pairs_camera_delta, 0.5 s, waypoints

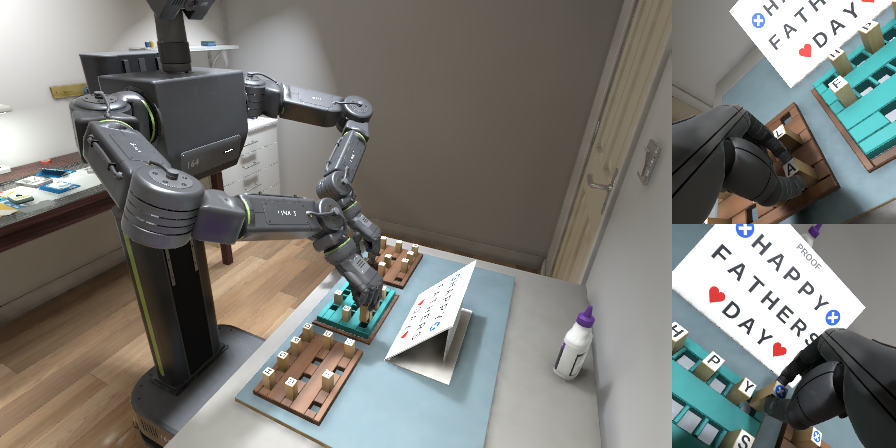R 59 165 792, -2 89 45, 88 23 -41, 4, tips 13 28 104, 14 51 105, 5 38 52, -9 35 47, -18 35 42. L 77 89 1006, -1 89 45, -93 -18 33, 6, tips 13 -26 104, 13 -53 106, 5 -37 62, -9 -34 56, -18 -33 50. Base. Camera 588, 1 -89 -45

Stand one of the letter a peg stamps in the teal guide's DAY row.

R: position x=-2 y=+26 z=+13 rotation rx=-0.1 ry=-0.5 rz=-0.5 grip=-4 thumb thumb_x=+1 thumb_y=+10 thumb_z=-3 index index_x=+1 index_y=-9 index_z=-3 middle middle_x=+0 middle_y=+0 middle_z=+1 ring ring_x=+0 ring_y=+0 ring_z=+0 little little_x=+1 little_y=-1 little_z=+1 | L: position x=+0 y=+3 z=+1 rotation rx=-0.1 ry=+0.0 rz=+0.0 grip=-6 thumb thumb_x=+2 thumb_y=-11 thumb_z=-3 index index_x=+2 index_y=+12 index_z=-4 middle middle_x=+1 middle_y=+0 middle_z=-3 ring ring_x=+0 ring_y=+0 ring_z=-2 little little_x=+0 little_y=+0 little_z=-3 | base forward=+0 left=-1 turn_left=+0.0
